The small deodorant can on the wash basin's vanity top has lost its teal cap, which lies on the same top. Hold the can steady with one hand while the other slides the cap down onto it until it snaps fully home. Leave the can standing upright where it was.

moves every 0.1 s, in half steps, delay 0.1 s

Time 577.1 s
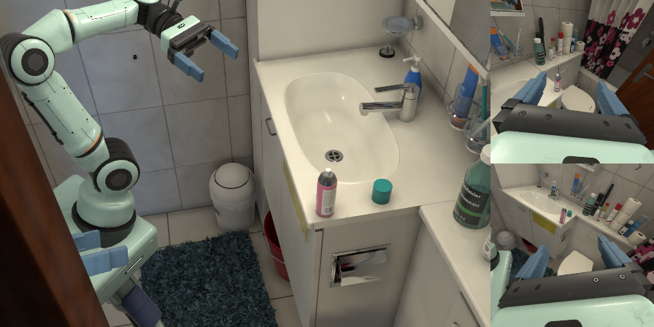C544 R440665379578534552562458434094e329642386 L479656489571527435432503427094e387637472

hold
R508506507502500501500 L511504497
R523516520504500501500 L527512494501498503500
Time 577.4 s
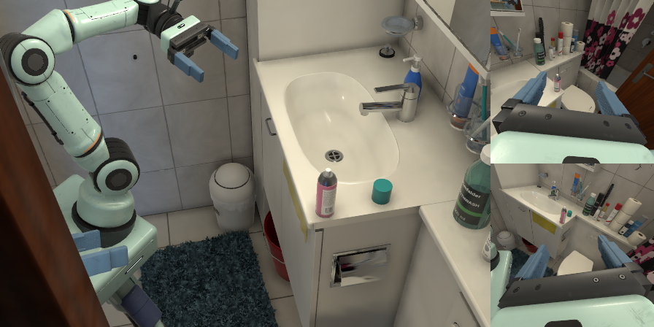C544 R440665379578534552562458434094e329642386 L479656489571527435432503427094e387637472

R547532538508500502500 L554524489505496506500
R567546554510500503500 L576534486506494508500
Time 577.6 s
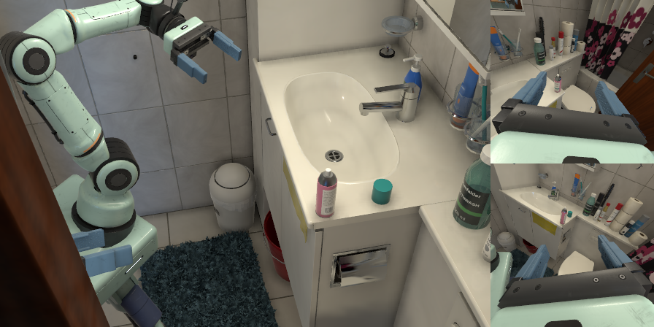C544 R443667381578533552562459433094e331642384 L483658488571528436433503426094e389636473

R580558565513500506500 L590544486507494511500
R587562571513500506497 L597552486507494511497
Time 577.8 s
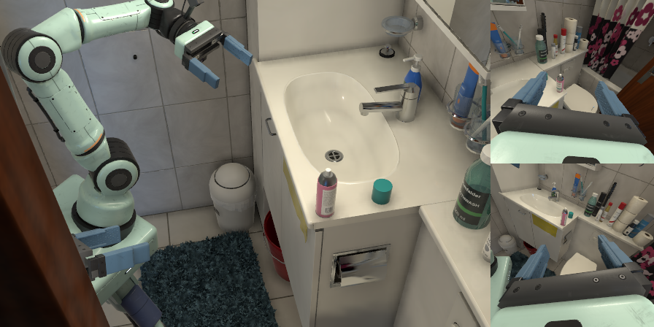C544 R448670385578533554563462432094e333641383 L489661487572531437434502425094e391635473

R587564571513500506500 L596556488507494511500
R586564573513500504497 L594560487507492511497
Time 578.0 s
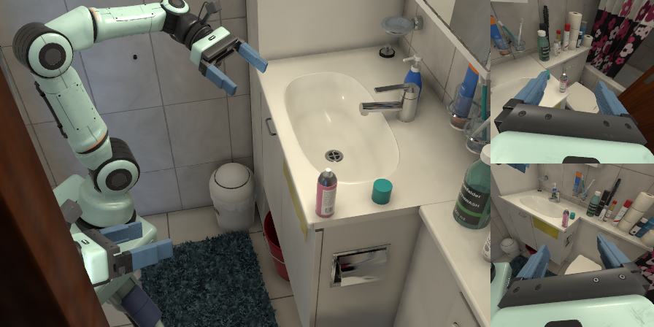C544 R456676392577532555564466431091e339640381 L497665486571535439435502424091e396634475

R585564570513500504500 L591564489507492511500
R587564571513502504497 L590566488507492511497
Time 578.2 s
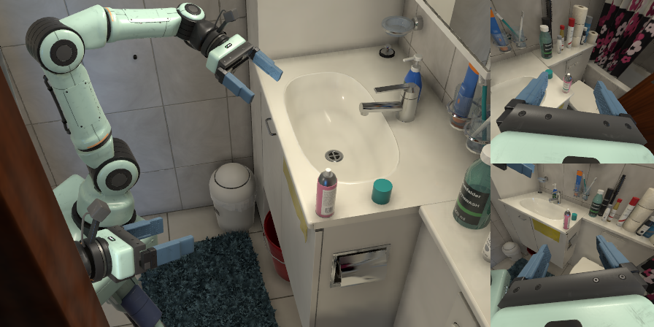C544 R465683400576531557564470429088e351639377 L507672485572539442437501423089e404633479

R587564571513502504500 L587568489507494511500
R587564571515500505500 L585570489507494511497
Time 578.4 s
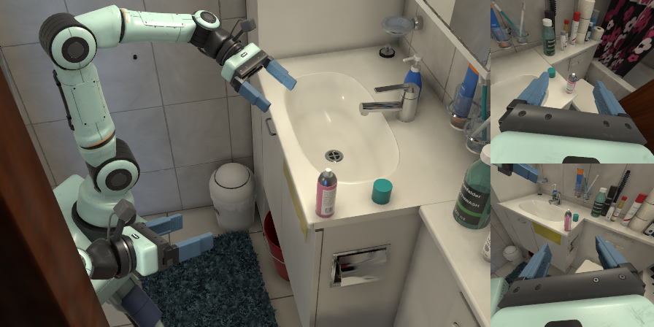C544 R472688406576530558564474428085e360638375 L515678484571543444438501421086e411633481

R587564569515500505500 L585572491507492511500
R587562569513500504495 L583574490507492511500
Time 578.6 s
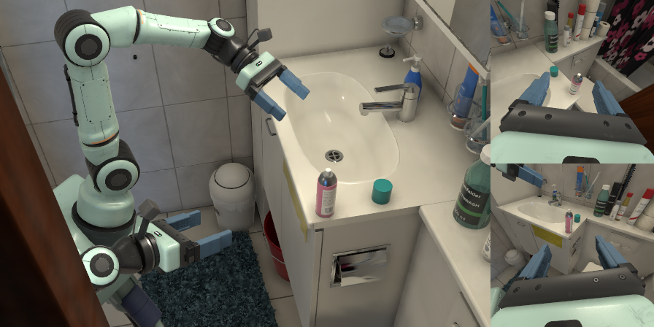C544 R478693410576529559565478427085e366639375 L521682483571546446439500421083e414633482

R587562569513502504500 L581574490507492511500
R587562571513502504497 L579576489507494511495
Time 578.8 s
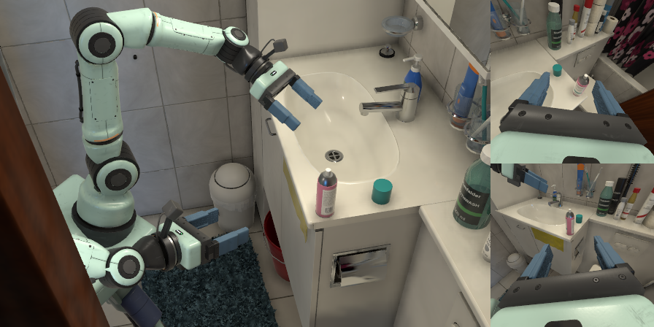C544 R486698416575527560565482427080e377640375 L528689483570549449441500419083e420633485

R587562571513500504500 L578576486507494511500
R589560570513500504497 L578578485507494511497
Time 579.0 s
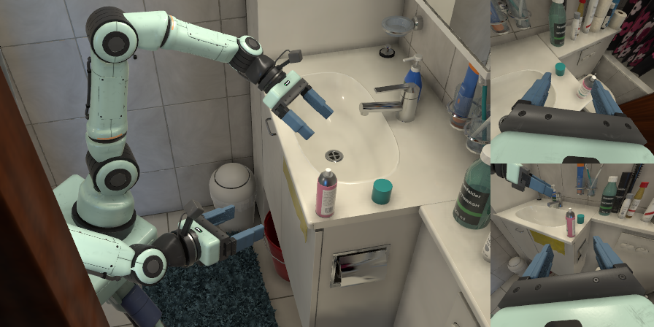C544 R493704423575526561565486426077e387643376 L535695482570552451442500418078e427635488

R589560570513500504500 L577578482507492511500
R589558572515502505500 L575578481509492511500
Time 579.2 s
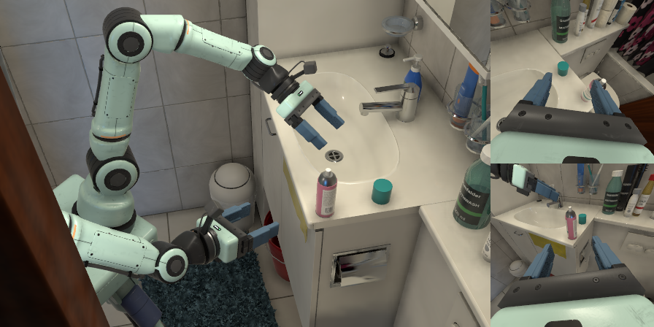C544 R501709429574525562566490425074e398647377 L542702480569556453444500417075e434637490

R589558572515502505500 L574578479509492511500
R591556572515502505500e598568547 L574578477507492511500
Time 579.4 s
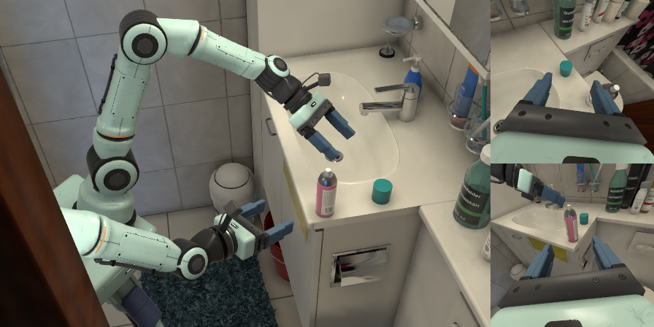C544 R510716437574523563566495425074e412654381 L550711478567560457446500416075e445641494

R585550569 L568572475506494508500
R578540560506500500497 L560562475503496505497
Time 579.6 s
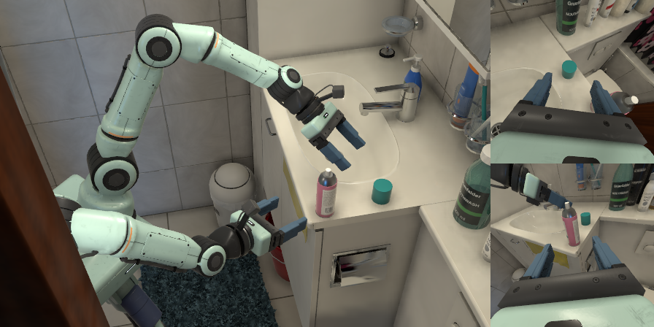C544 R518721443574522564566499425074e420660386 L556718476566563460448500415075e452645495

R560528548504500499497 L547548477
R548518536 L535536482
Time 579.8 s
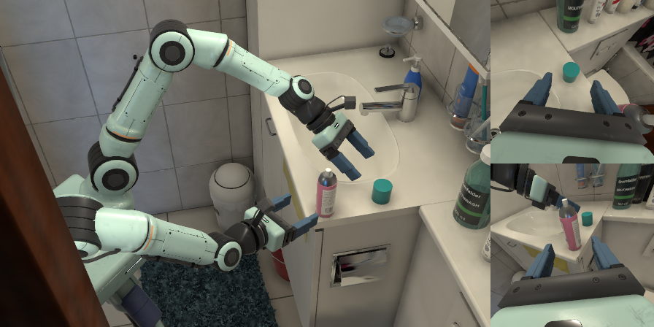C544 R523724448574521564566500425071e425665389 L561722474566564460449500414072e457648496

R530510524 L523522486
R517504512
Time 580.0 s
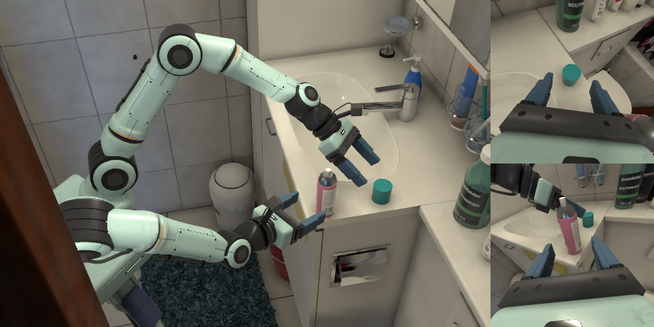C544 R527725451574521564566500425071e427668391 L564725472566564460449500414072e459650496

hold
hold
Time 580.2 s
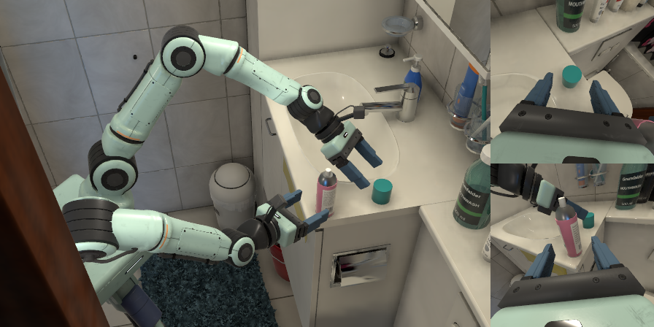C544 R527725451574521564566500425071e428668391 L564725472566564460449500414072e460651496

hold
hold
R522506524 L521522488
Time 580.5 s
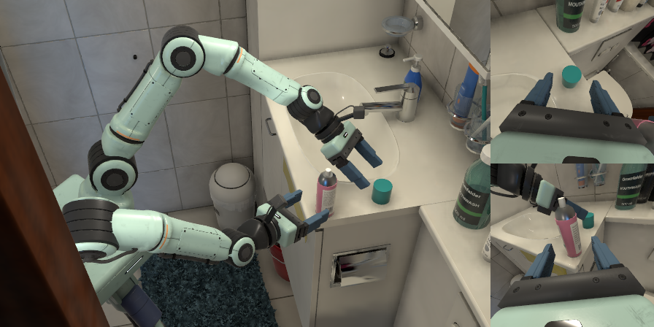C544 R527725451574521564566500425071e428669391 L564725472566564460449500414072e460651496

R545510545500500500493 L541542475500500500493
R556516557 L552556468e555550505
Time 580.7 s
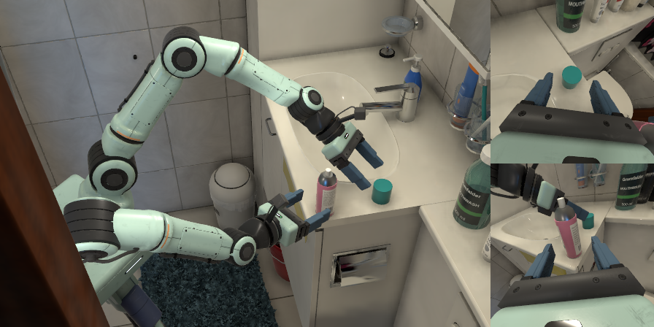C544 R530726454574521564566500425066e430671394 L567728470566564460449500414072e463653496

R554516550500500500494 L549550471500500500489
R541512538 L536538478
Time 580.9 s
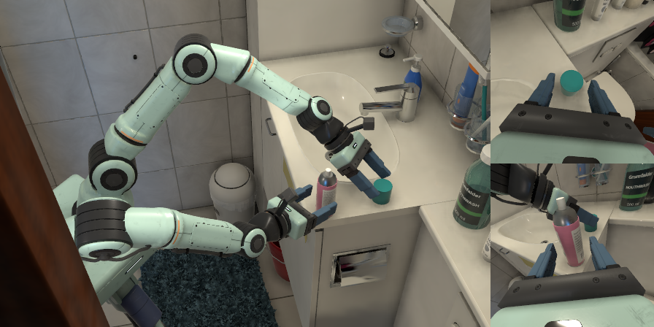C544 R535727459574521564566500425060e433676397 L571733468566564460449500414061e468658496

R530506526 L526526483
R517504514 L516516490
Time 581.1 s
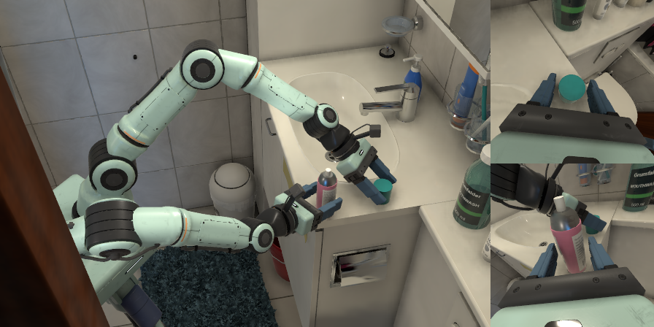C544 R538728462574521564566500425060e435679399 L574736466566564460449500414061e471661496

R508502507
hold
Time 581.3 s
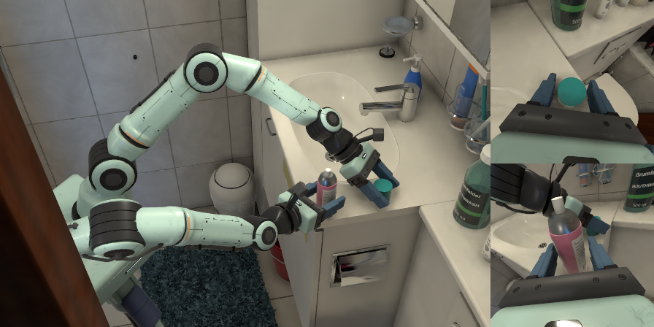C544 R539728463574521564566500425060e435680400 L575737466566564460449500414061e472662496

R500498500500502500474 L500498500500500500474
hold
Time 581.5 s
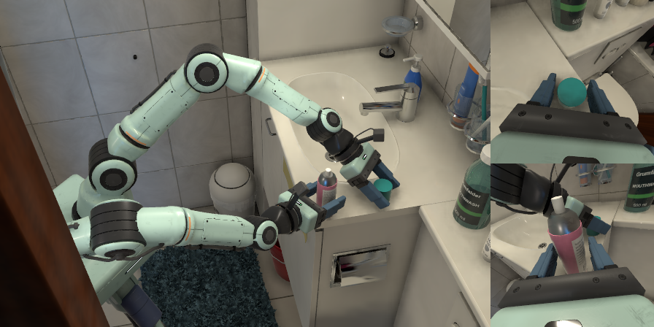C544 R539728463574521564566500425060e435680400 L575737466566564460449500414058e472662496

hold
hold
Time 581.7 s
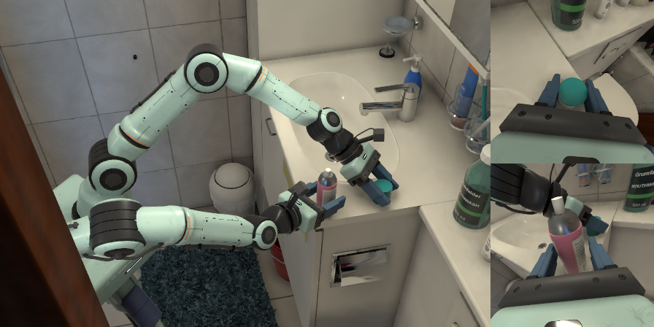C544 R539728463574521564565500424060e435679400 L575736466566564460449500414046e472662496

hold
hold
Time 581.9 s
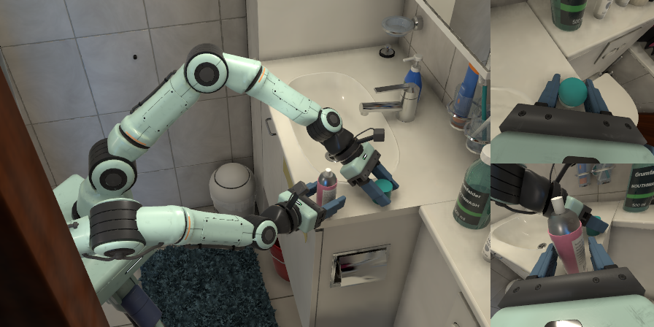C544 R539728463574521564565500424057e435679400 L575736466566564460449500414046e472662495

hold
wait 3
L500478500
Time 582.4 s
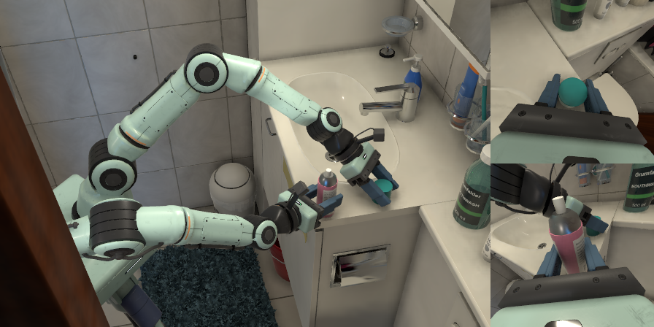C544 R539728463574521564565500424044e435679400 L575736466566564460449500414046e472662496

L498452499
L494416498
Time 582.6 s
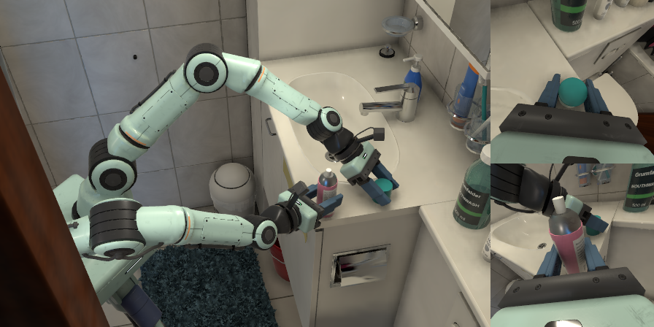C544 R539728463574521564565500424044e435679400 L575735466566564460449500414046e471661495

L489394496500498500500
L476380495500496500500
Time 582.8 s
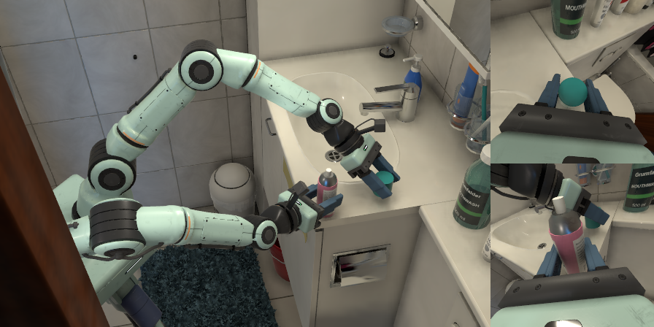C544 R539728463574521564565500424044e435679400 L574725465566564461449500414046e467656493

L463380491
L443390487500496500500
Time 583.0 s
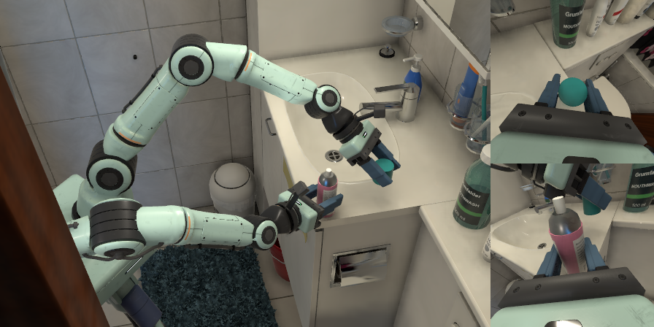C544 R539728463574521564565500424044e435679400 L572717465567564461450500414046e465654492

L428404484500496500500
L408422478500496500500
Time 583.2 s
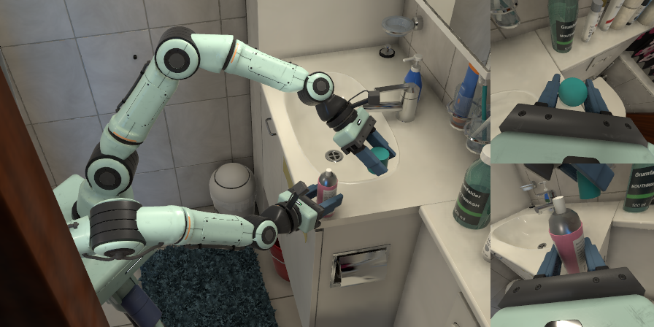C544 R539728463574521564565500424044e435679400 L566705463567564462451500413046e455646491

L397442474502496501500
L395470474
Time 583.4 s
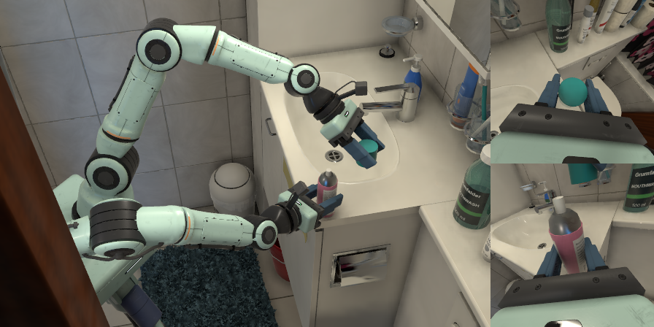C544 R539728463574521564565500424044e435679400 L559700462568564463452500412046e450643491

L403492476500498500500
L424518481499498502500
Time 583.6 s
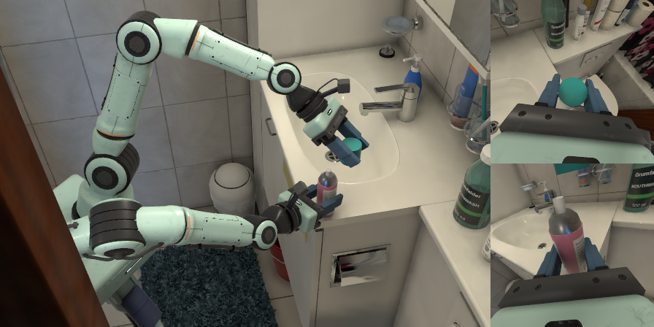C544 R539728463574521564565500424044e435679400 L550698459568564464453501412046e441639492

L446534485
L469540490
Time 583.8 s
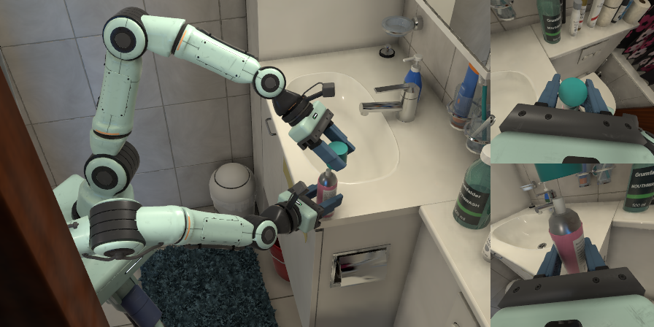C544 R539728463574521564565500424044e435679400 L543700458568564465454500411046e434637493

L485536495
hold
